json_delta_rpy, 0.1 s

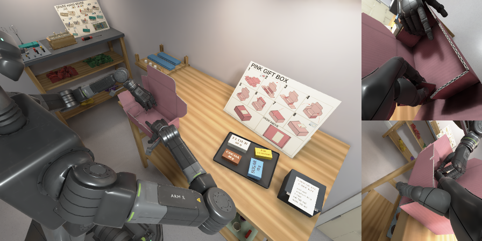R 419 -54 834, 38 12 -92, 19 96 20, 29, tips 82 52 97, 27 143 97, 3 49 119, -13 49 118, -32 49 106. L 503 121 859, 23 -1 -97, 2 100 -1, 0, tips 16 -38 123, 20 -51 126, 4 -49 123, -12 -45 120, -27 -87 110. Base. Camera 12 -473 1530, 56 41 -72, 58 -81 0

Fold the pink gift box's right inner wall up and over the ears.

{"right": {"position": {"x": -0.4, "y": -2.2, "z": -1.2}, "rotation": {"roll": -1.9, "pitch": 0.1, "yaw": 0.1}, "grip": 0.14}}
